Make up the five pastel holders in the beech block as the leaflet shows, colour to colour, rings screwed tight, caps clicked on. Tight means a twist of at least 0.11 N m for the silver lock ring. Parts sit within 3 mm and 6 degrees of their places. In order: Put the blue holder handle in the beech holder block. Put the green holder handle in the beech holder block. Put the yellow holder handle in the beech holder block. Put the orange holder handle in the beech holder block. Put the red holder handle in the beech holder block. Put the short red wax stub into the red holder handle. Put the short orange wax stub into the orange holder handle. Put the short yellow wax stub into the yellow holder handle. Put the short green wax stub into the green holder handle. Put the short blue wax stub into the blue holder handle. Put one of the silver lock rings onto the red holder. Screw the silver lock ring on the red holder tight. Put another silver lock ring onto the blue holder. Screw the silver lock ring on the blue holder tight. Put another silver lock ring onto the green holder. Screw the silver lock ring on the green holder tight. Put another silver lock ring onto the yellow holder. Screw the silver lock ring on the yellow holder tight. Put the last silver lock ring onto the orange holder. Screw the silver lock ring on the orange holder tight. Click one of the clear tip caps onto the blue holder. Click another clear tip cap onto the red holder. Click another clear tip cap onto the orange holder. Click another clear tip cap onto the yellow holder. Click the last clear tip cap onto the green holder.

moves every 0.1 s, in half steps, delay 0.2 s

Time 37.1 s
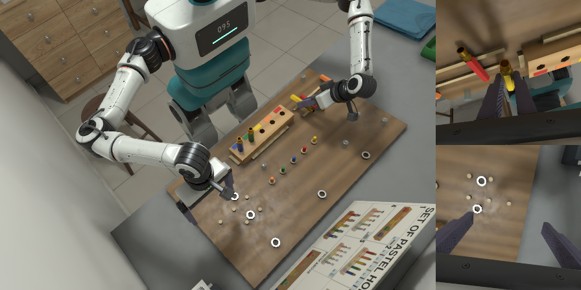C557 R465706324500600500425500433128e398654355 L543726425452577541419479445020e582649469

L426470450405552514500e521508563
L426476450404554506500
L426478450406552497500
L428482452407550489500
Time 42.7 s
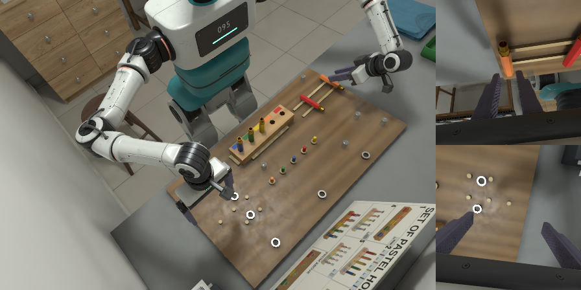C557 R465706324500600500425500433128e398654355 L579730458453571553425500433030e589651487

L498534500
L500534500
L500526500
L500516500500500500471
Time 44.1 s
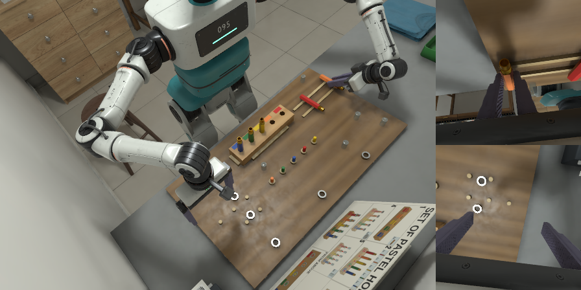C557 R465706324500600500425500433128e398654355 L579738458453571553425500434020e589656485

L428442448442530523500e507460558
L406450429424540526500
L395460420414546525500
L391466416407550519500
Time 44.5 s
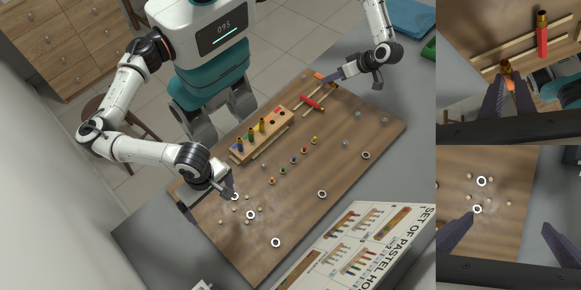C557 R465706324500600500425500433128e398654355 L565725448451581532416467457020e590648497

L391466416407550513500e500506550
L391466414406552507500e501508538
L391464414406552499500e500514524
L393470414405550492500e501518514
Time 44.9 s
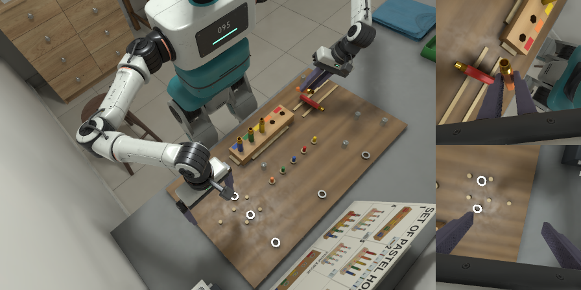C557 R465706325500600500425500433128e398655355 L544719432449586498415449514020e591649506

L397478420409546485500e502524502
L419492436427534486500e501522490
L445510458451522490500
L470516478473512494500
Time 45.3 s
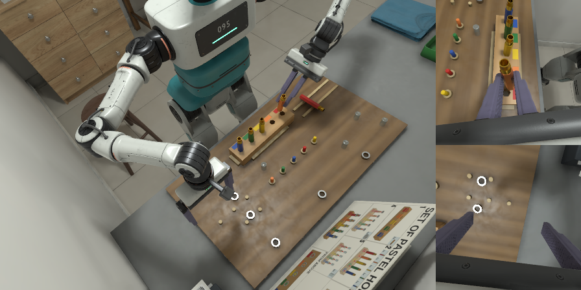C557 R465706324500600500425500433128e398654355 L522713415448576462428485568020e591652508

L489516491
L498512498498500500500
L500508500
hold
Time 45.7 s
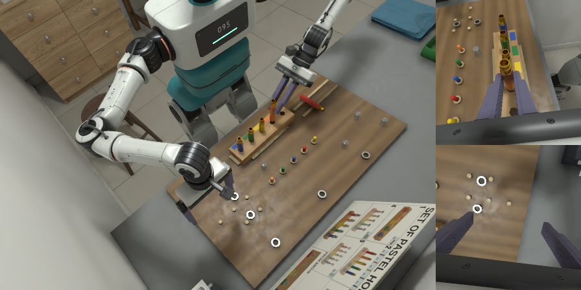C557 R465706324500600500425500433128e398654355 L516716411447571453433500575020e591656505

hold
hold
L500508500
L498514498
L498518500
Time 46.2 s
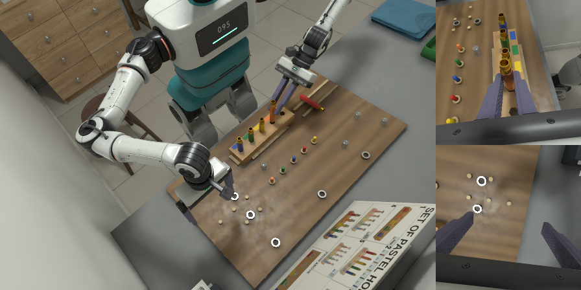C557 R465706324500600500425500433128e398654355 L516717411447571453433500574020e591656505

L500522500
L500528500
L500534500
L500532500
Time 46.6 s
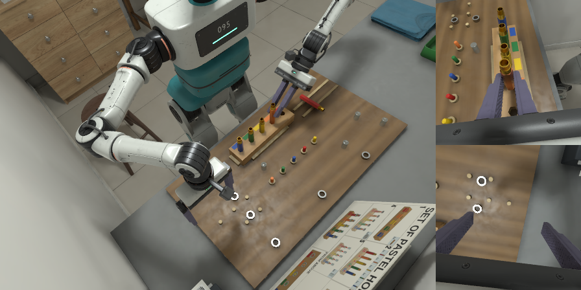C557 R465706324500600500425500433128e398654355 L516721411447571453433500574020e591658505

L500526500
L498516500
hold
hold
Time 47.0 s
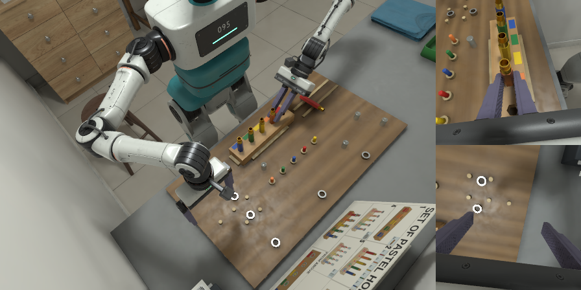C557 R465706324500600500425500433128e398654355 L516728411447571453433500574020e591661504

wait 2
L500500500500502500510
hold
L500500500500500500500
hold
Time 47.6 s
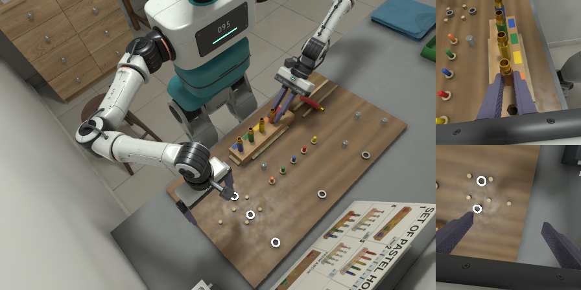C557 R465706324500600500425500433128e398654355 L516728411447571453434500575020e591661504

hold
hold
hold
hold
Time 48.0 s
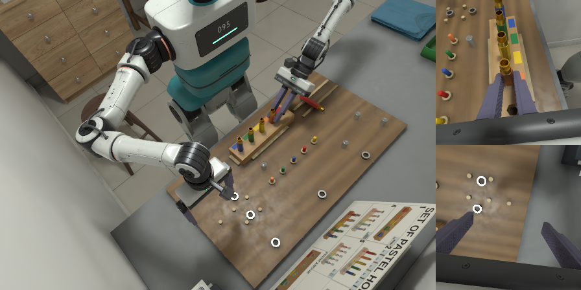C557 R465706324500600500425500433128e398654355 L516728411447571453433500575021e591661504

L506492506
L517476517
L534468527512494503500e501474540
L549470536535484511500e500468528
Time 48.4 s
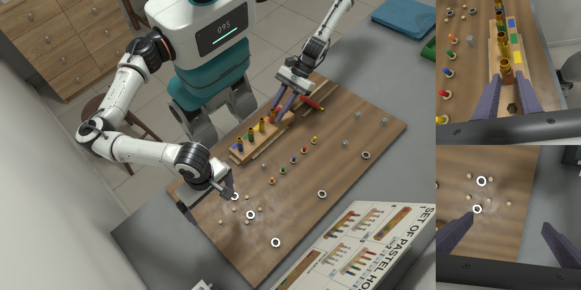C557 R465706324500600500425500433128e398654355 L517726412447571453433500575030e591661504

Re500500502 L559482539560472517500e500468502
L563496539582458520500
L563506539596450516500
L561512537599448510500
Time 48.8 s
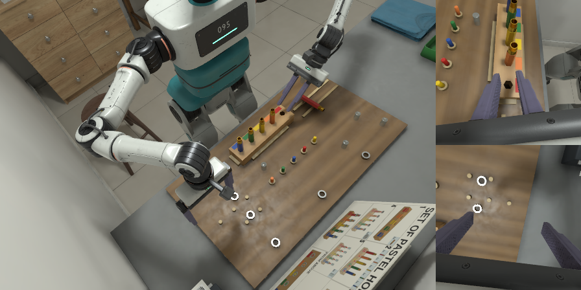C557 R465706325500600500425500433128e398654355 L528721419447579469424472558030e591655510

L559516535600446500500e493470410
L559516533600444492500e486474401
L559516531599446484500e478480395
L559518531595450478500
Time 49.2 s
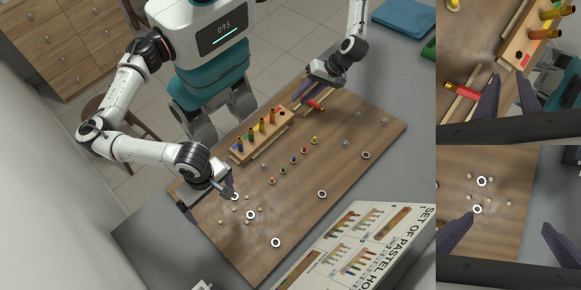C557 R465706324500600500425500433128e398654355 L542724427447585509415448492030e590650496

L550516526582458475500
L538516521562470477500
L525516512541482483500
L513516507521490488500
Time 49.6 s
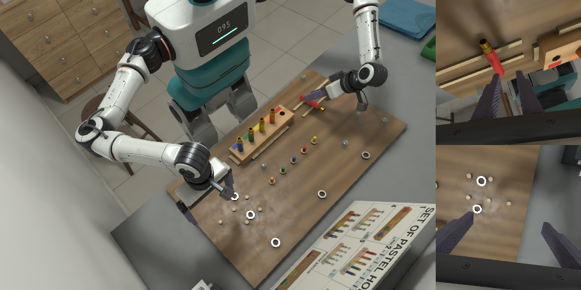C557 R465706324500600500425500433128e398654355 L553727433450575544423485439030e585649475

L506512504509496493500
hold
hold
hold
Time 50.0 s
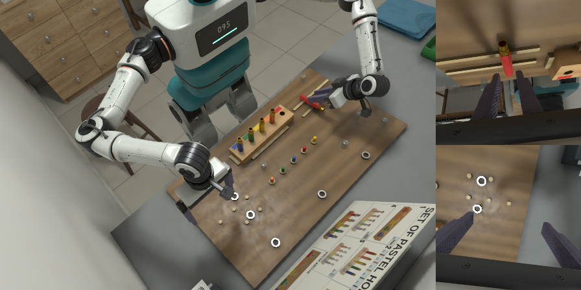C557 R465706324500600500425500433128e398654355 L556730435452571552427500432030e582651468

L500512500
L500526500
L500534500
L500534498
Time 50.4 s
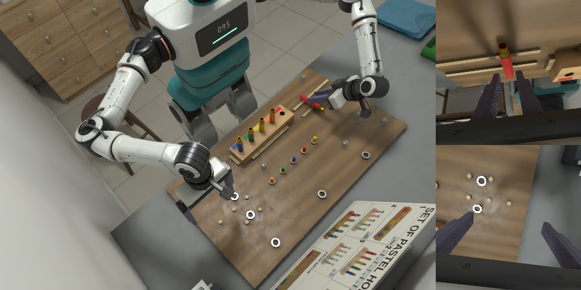C557 R465706324500600500425500433128e398654355 L556733435452571552426500432030e582653467

L500526498e497512490
L500516498500500500471e495504492
L500508500
hold
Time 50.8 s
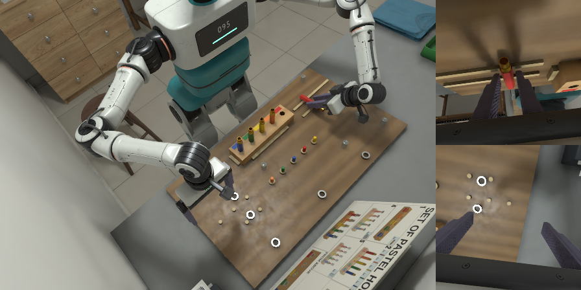C557 R465706324500600500425500433128e398654355 L556738434452571552426500432030e581656466

hold
hold
hold
hold
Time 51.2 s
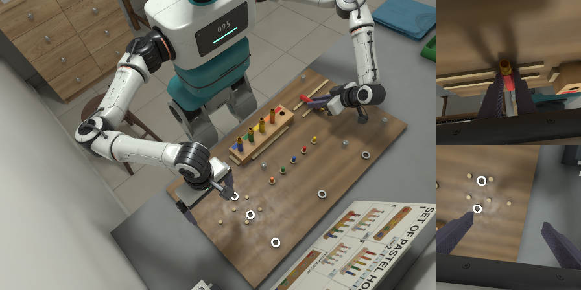C557 R465706324500600500425500433128e398654355 L556739434452571552426500432020e581656466

hold
L498482500496500502500
L494464496488504505500
L481458489467516513500
L467458485441530521500
L456458479424540524500e531468592
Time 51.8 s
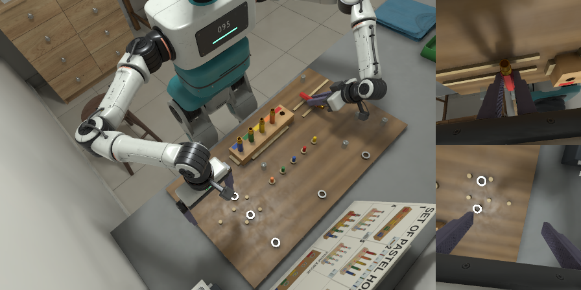C557 R465706324500600500425500433128e398654355 L555734434452573548425493435020e582654468

L450458474414548525500
L448458472407552519500
L448460472407552511500
L448460474406552503500e508512598
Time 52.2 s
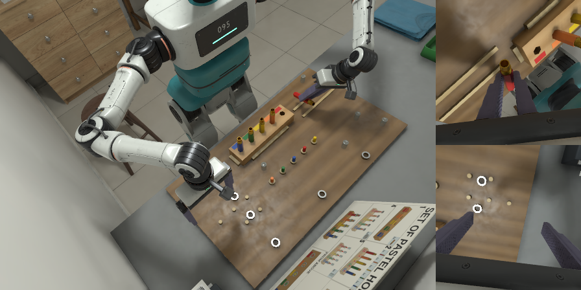C557 R465706324500600500425500433128e398654355 L543723428449585512414450488020e590648492

L448462474407552497500e501514588
L450468474409548489500
L454476476415544485500
L464488481433534485500
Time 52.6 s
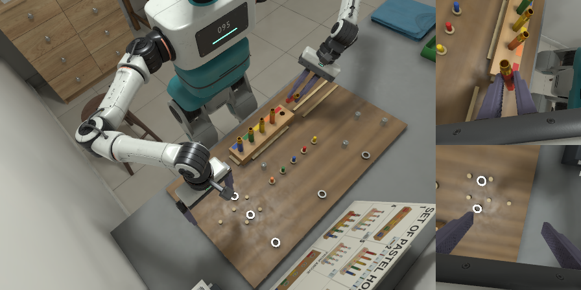C557 R465706324500600500425500433128e398654355 L533716423447582477421462547020e591650508

L475502488453522488500
L485510493475512494500
L494514498490504497500
L500512500
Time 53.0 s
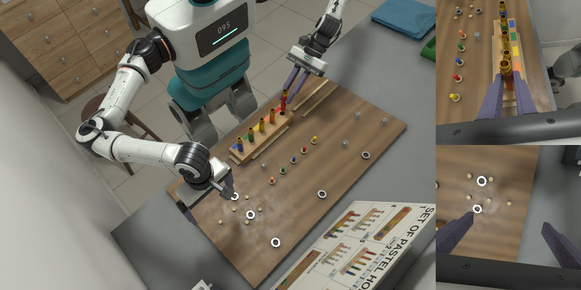C557 R465706324500600500425500433128e398654355 L526715420447571454432498574020e589656520

L502506500500500500500
hold
L500502500
hold
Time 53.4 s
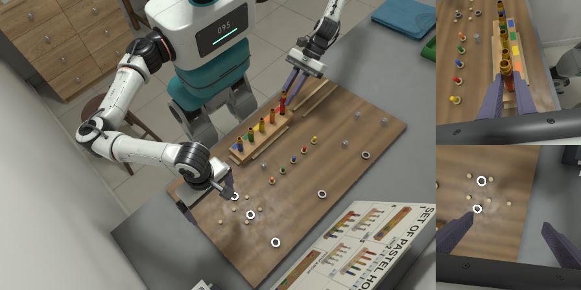C557 R465706324500600500425500433128e398654355 L526716420447571453433500574020e589657520

hold
L500506500
L498514500
L498518500
L500522500
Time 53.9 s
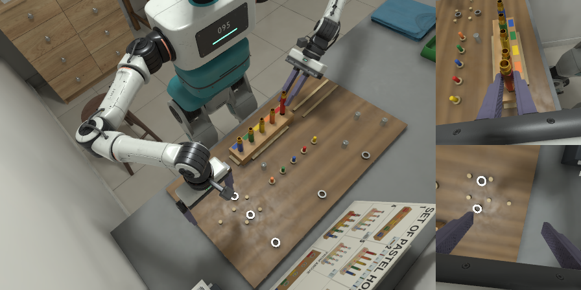C557 R465706324500600500425500433128e398654355 L526717420447571453433500574020e589657520

L502528500e502500494
L500534500e501502492
L500530500e499510492
L500526500
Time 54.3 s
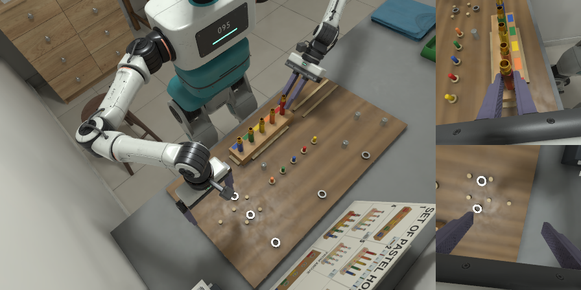C557 R465706324500600500425500433128e398654355 L526722420447571453433500574020e590658519

L500516500
hold
hold
L500500500502500500510
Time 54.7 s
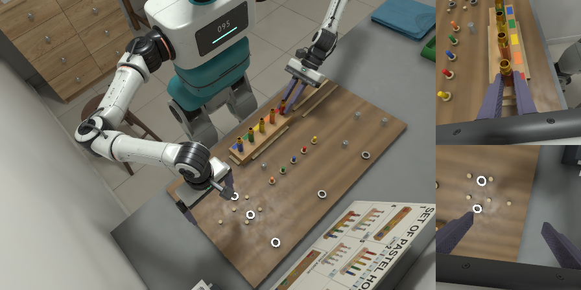C557 R465706324500600500425500433128e398654355 L526728419447571453433500574020e590660518

hold
hold
hold
L500496502
L506482506
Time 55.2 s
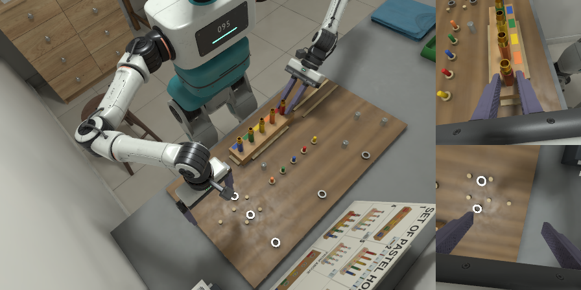C557 R465706324500600500425500433128e398654355 L526728419447571453433499574030e590660518

L515464513
L526440520502498500500
L534424519508494501500
L534434503522482502500
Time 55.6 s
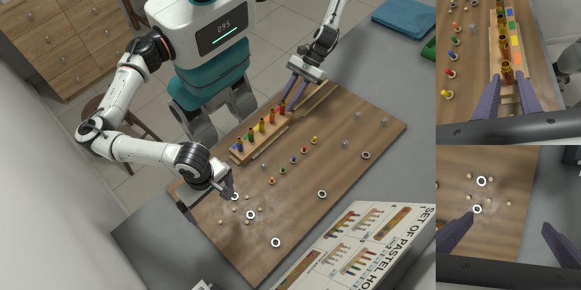C557 R465706324500600500425500433128e398654355 L527724421447571453433500574030e589659521

L532458479536468503495
L526488452548452504500e517456408
L521512432556438502500e511446367
L518530422558430497500e498448348
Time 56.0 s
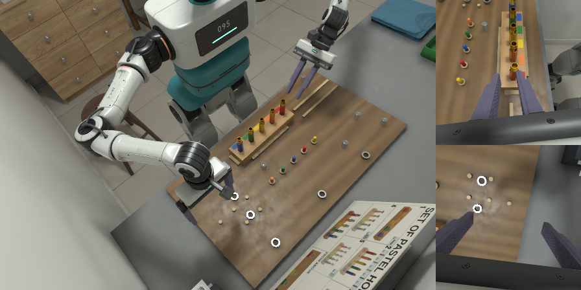C557 R465706325500600500425500433128e398654355 L535710421453577458424488563030e589653521

L516538419554426494500e479452343
L514542419547422488500
L512544419543420485500
L512546421539422483500
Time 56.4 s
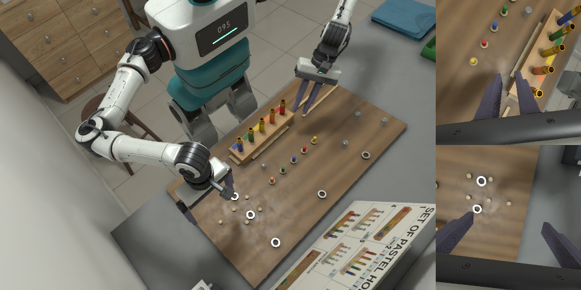C557 R465706324500600500425500433128e398654355 L539716405471592475404472510025e588642490

L510544427533428481500
L508538445521444482500e432500405
L505532463511462487500
L504522480505478492500
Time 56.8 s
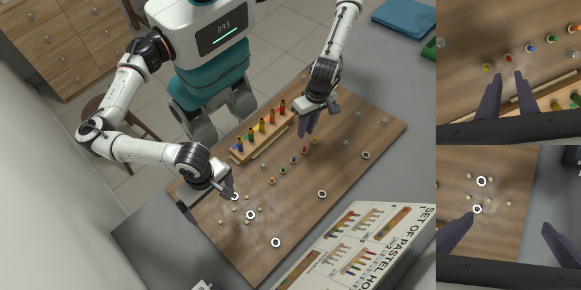C557 R465706324500600500425500433128e398654355 L541725388492600495414491449025e574639459

L503516492502490496500
L502508498
L500504500
hold
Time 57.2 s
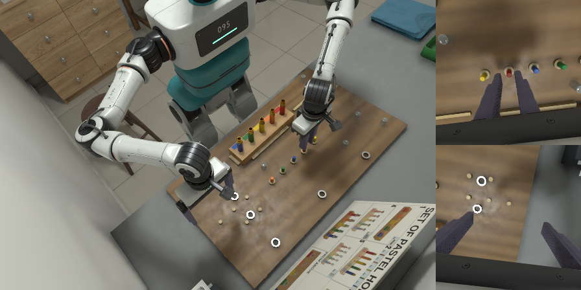C557 R465706324500600500425500433128e398654355 L542730383500600500426500433025e567641450

hold
L496516500
L494532500
L496532500
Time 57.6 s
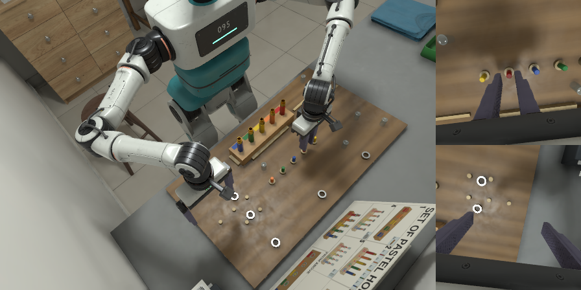C557 R465706324500600500425500433128e398654355 L542732383500600500426500433025e567641450

L500522500500500500484
L500512502
L500504500
hold
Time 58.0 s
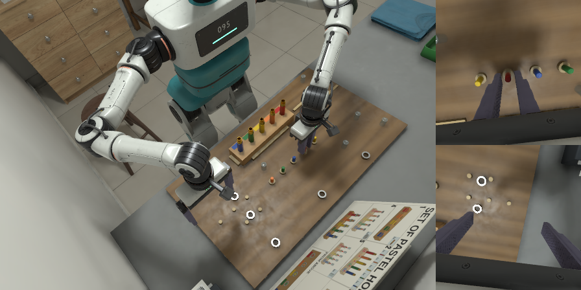C557 R465706324500600500425500433128e398654355 L541737383500600500426500433025e567644449

hold
hold
L500500500500500500497
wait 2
L500478502
L497452508
L487430533e512448527
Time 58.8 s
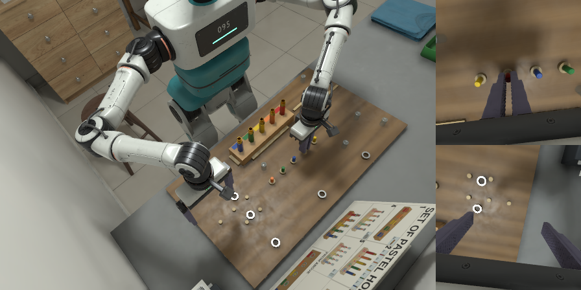C557 R465706324500600500425500433128e398654355 L541737383500600500426500433010e567644449

L477418560e520434545
L470416581e523434556
L465422591
L463430595
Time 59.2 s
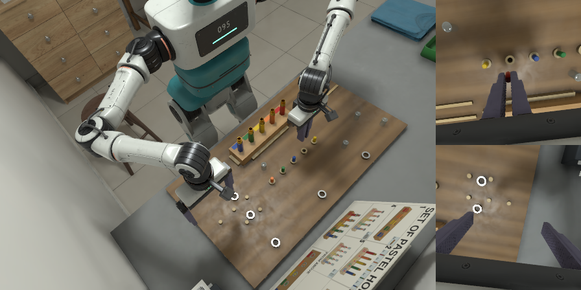C557 R465706324500600500425500433128e398654355 L538723390500600499426500433010e569634455

L463438593
L470456577e508464548
L479474558
L487492533
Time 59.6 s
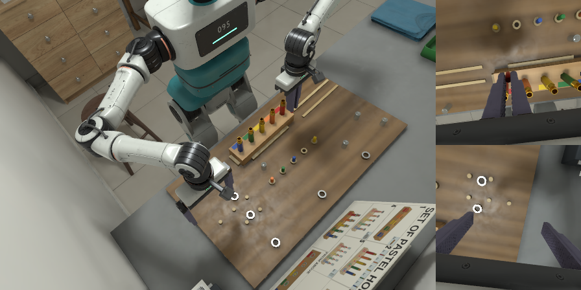C557 R465706324500600500425500433128e398654355 L530706412500600499425499433010e575621472

L493504517
L496506506
L500506502
L500506500
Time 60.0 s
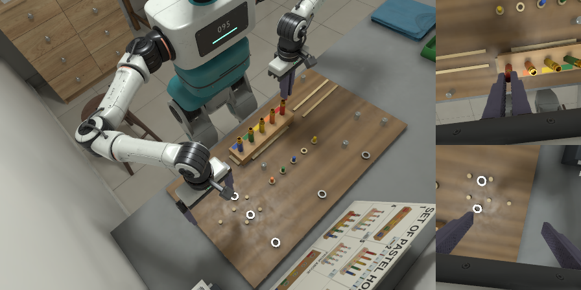C557 R465706324500600500425500433128e398654355 L528705418500600499425500433010e575620474

hold
hold
hold
L498502500
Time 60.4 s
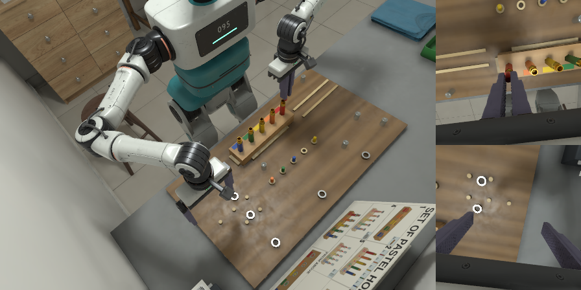C557 R465706324500600500425500433128e398654355 L528706418500600500426500433010e575620474

L496506502
L494508506
L493508507
L494508504
L496510502
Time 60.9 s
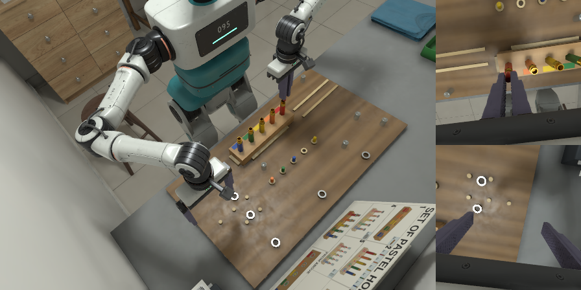C557 R465706324500600500425500433128e398654355 L527707419500600500426500433010e575620474

L498510502
L500510502
L500512500
L500512500
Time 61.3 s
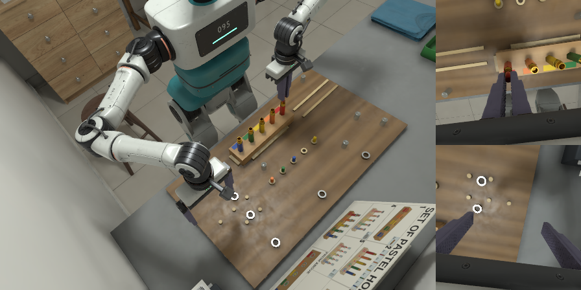C557 R465706324500600500425500433128e398654355 L526709420500600500426500433010e575621473

L500512500
L500510500
L500510500
hold
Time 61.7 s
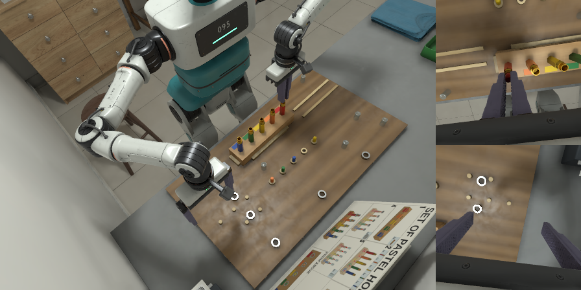C557 R465706324500600500425500433128e398654355 L526712420500600500426500433010e575622472

L500502500
hold
hold
L500502500500500500510
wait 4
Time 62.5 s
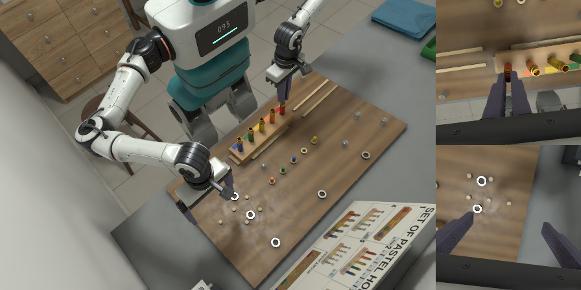C557 R465706324500600500425500433128e398654355 L526712420500600500426500433010e576623472

hold
L500496500
L500478498
L497464488
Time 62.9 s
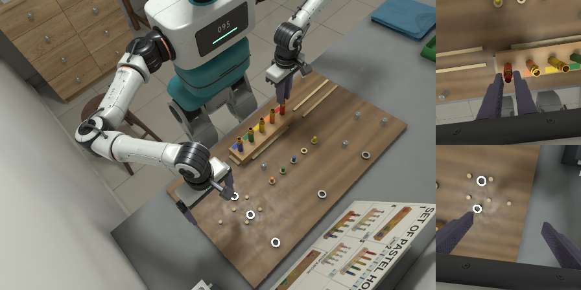C557 R465706324500600500425500433128e398654355 L526712420500600500425500433020e576623472

L491472461498500498500
L485486443498500496500
L489494461e491520467
Le515548485
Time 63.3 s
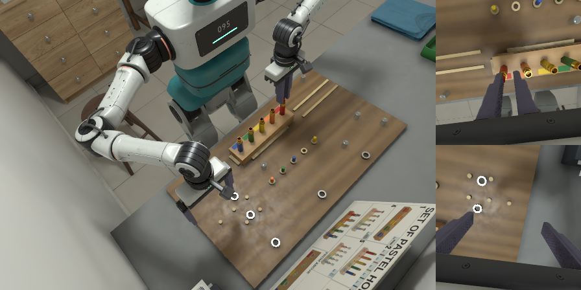C557 R465706325500600500425500433128e398654355 L525707414501600499425500433020e574621470

L502500500498500500500e523560492
Le521562492
Le517568489
Le513568489
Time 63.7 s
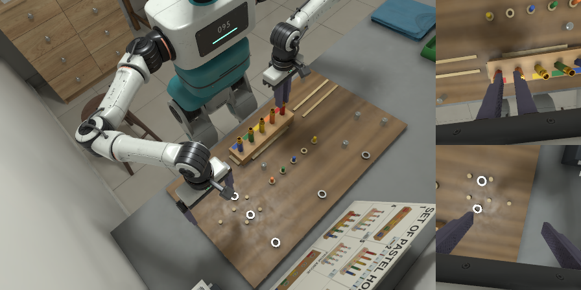C557 R465706325500600500425500433128e398654355 L524706411502600498425500433020e575629465

L500504494500500500504e505564484
L488516455498500498500e483542461
L477530408494500494500e452524430
L469540386493500493500e438518421
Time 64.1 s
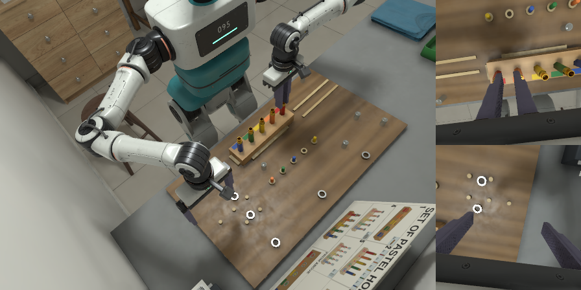C557 R465706325500600500425500433128e398654355 L523707409501600498426500433020e578644463

L469544384491500493500e430518423
L471546384489500493500e428520433
L471546384489500493500e421522436
L471546386491502493500e413526441
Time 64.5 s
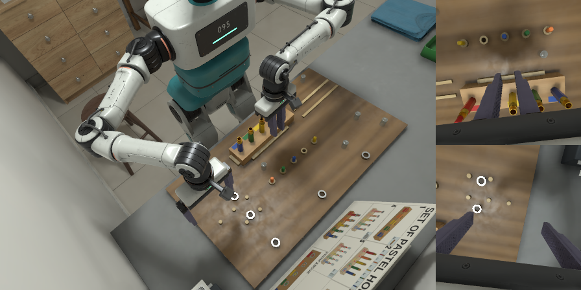C557 R465706324500600500425500433128e398654355 L516717382507600493426501433024e561650443

L473546394492502495500e412522449
L481542417492500495500e427522464
L489534441492500497500
L495522466
